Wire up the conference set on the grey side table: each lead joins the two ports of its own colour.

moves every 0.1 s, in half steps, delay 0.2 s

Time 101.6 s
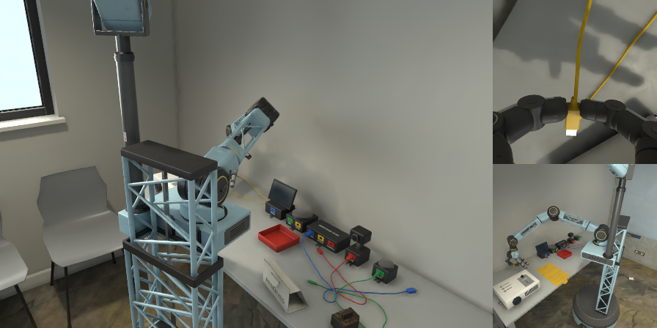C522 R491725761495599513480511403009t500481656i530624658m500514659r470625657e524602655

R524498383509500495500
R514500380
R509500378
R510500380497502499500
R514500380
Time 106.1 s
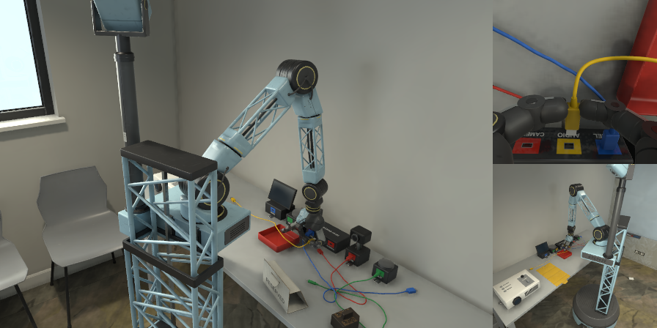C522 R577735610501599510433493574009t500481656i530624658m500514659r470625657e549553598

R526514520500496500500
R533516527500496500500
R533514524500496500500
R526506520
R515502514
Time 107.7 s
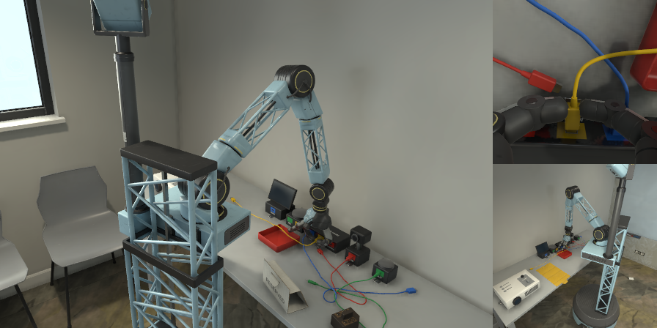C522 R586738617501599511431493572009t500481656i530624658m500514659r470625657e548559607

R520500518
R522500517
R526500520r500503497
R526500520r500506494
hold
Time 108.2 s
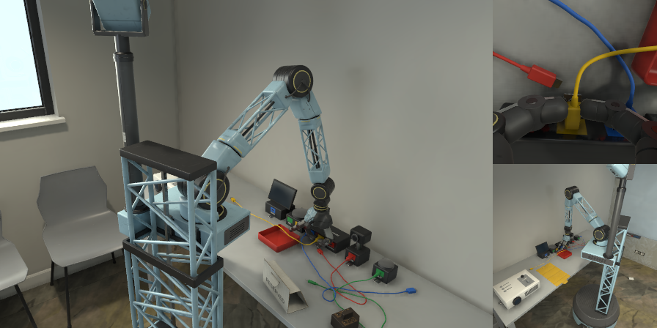C522 R587738618502599511430493572010t500481656i530624658m500514659r470625657e547560609

R515502510e500504504
R507500503r500504495e502500499
R504500502r500503497e499500503
Re498504508
hold
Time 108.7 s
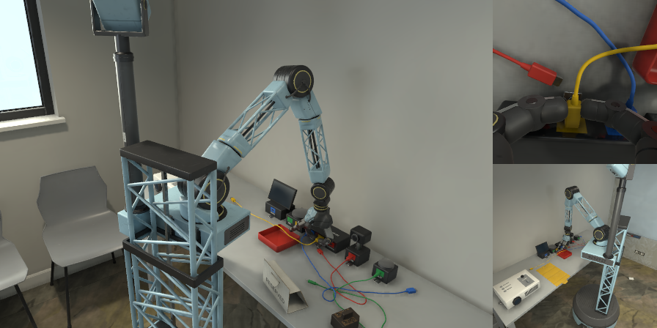C522 R588738618502599511430494571010t500481656i530624658m500514659r470627654e548559608

hold
R500502500
R499502498
R498502497
Rr500496504
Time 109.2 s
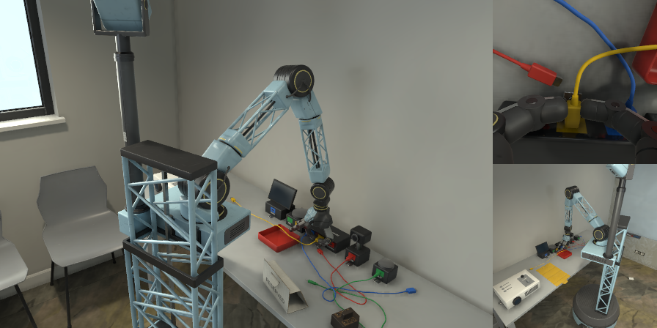C522 R587738618502599511430494571010t500481656i530624658m500514659r470629653e548559608

hold
Rr500497503
Rr500499500
Rr500502498
Rt500514492i500502498m500477485
R499500498t500505498i500501499m500491496r500502498
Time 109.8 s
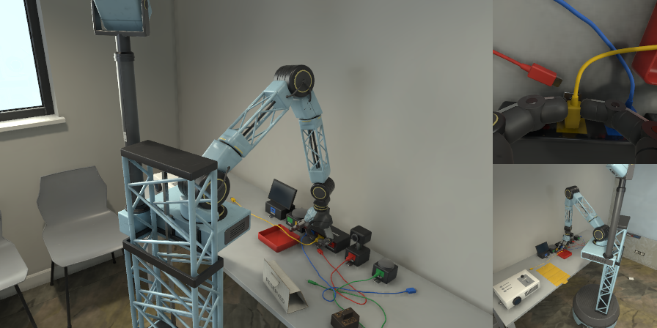C522 R587738618502599511430494571010t500481657i530624658m500514659r470627655e548559608

R500500500t500499500i500501500m500499500r500501500
R500498500m500500501r500500501
R499496498t500499500m500501500
R494482494t500499499r500501499
R488468488498498501500t500497499m500502499
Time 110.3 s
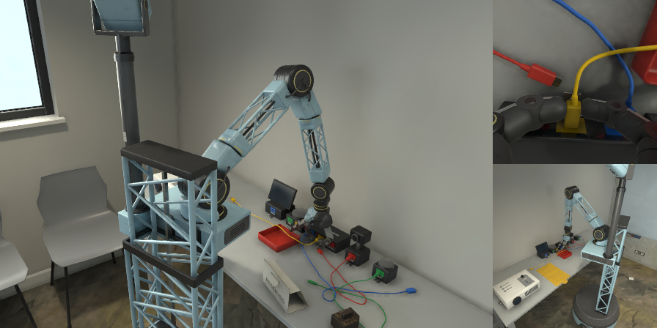C522 R587737618502599511430494571013t500479657i530624658m500516660r470626655e547559609

R487458482497480499500t500493500m500507499r500501500
R490460480496458500500t500495501r500499501e474468488
R501468474496444500500r500498502
R507480468493438500500
R511490463493436500500t500500501r500499501
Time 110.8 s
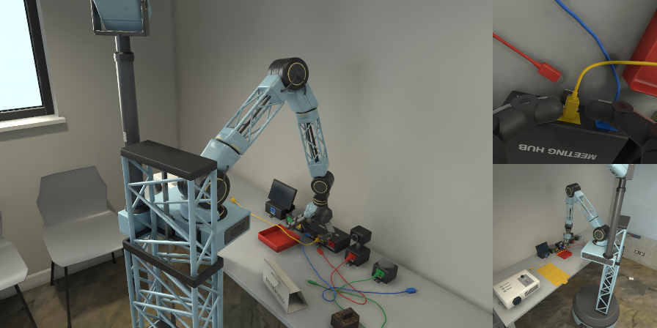C522 R585729614500600509418495556024t500475657i530624658m500522660r470627655e542553607

R511496461494438501500
R515500451497450502500
R517504446498466501500
R513512455
R508518470500496500500
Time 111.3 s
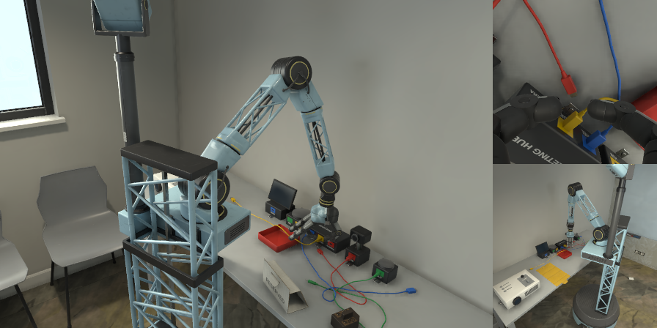C522 R588727603496600504401496509026t500474658i530624658m500524660r470625656e544551602

R503514486
hold
hold
hold
R500514500499500498500
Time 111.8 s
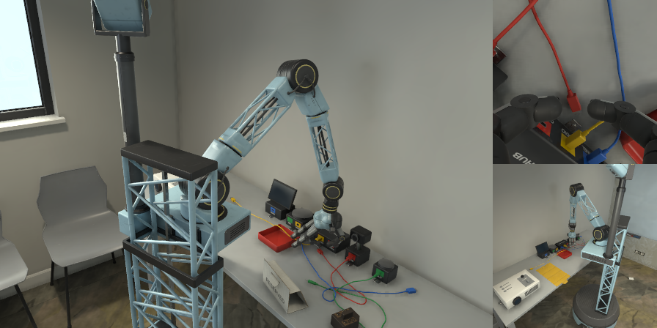C522 R590730598496600504400496505026t500474658i530624658m500524660r470625657e549553597

R502530499e523520496
R503546501e535532493
R504550500499500498500e540536493
R503546501e535534493
R503540501e531530493
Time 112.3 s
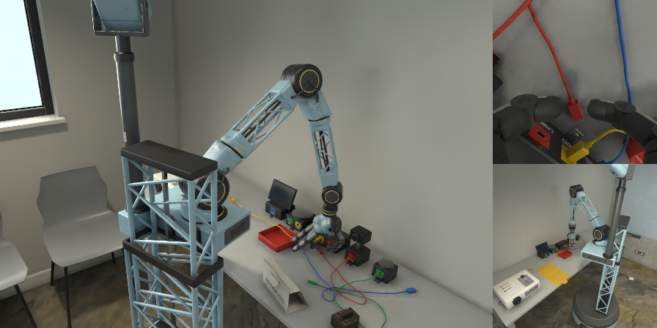C522 R590737598497600503400497505026t500474658i530624658m500524660r470625657e553557597

R503532501e524524493
R500524500e519518496
R498512501e510510497
R497506499e505504497
R497506499e503504498
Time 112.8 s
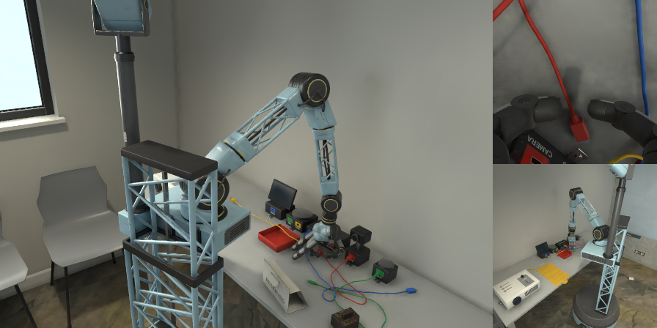C522 R591745598498600503400498505026t500475657i530624658m500524660r470625657e560564596

Re504504500
Rm500500501
Rt500499502
R495506496
R490506480
R483506464t500499502m500501501
R478504448
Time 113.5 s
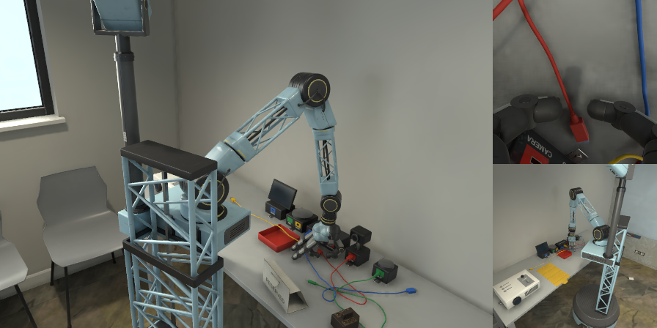C522 R591745598498600503400498505025t500475657i530624658m500523660r470625657e560564595

R476504444
R477504446t500498503
R479504452m500502502
R486504469
hold
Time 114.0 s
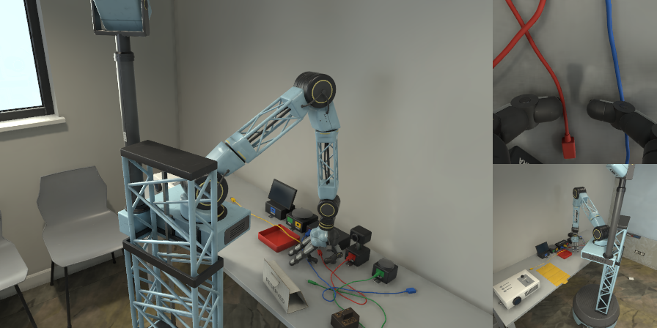C522 R586745587498600503400498505025t500475657i530624658m500523660r470625657e563562585

hold
Rm500501501
R497504499t500498502m500502501
R499492503
R502478511m500502500
